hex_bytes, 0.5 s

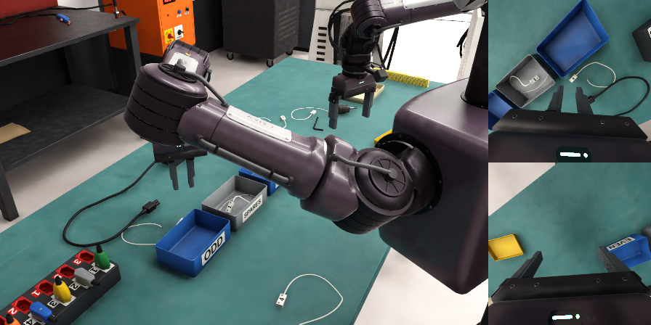R 272 516 1077, 0 100 0, -83 0 -55, 110. L -144 558 842, 0 100 1, -97 1 -26, 24. Base. Camera 685, -1 52 86, 100 1 0

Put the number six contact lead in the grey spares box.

800800800800800800000842C4F8107F98003C5C83800800800
